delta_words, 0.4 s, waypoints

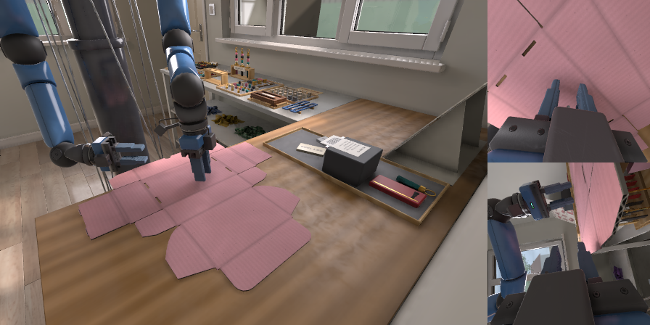R -307 355 622, 100 -1 2, 1 100 0, 30. L -111 369 543, 7 100 -4, -24 -2 -97, 31. Base. Camera 1158, 0 53 85, 100 0 0

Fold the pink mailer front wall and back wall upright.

R left 1 L right 47 up 2 near 29 ccw 27 tipleft 2 close 8
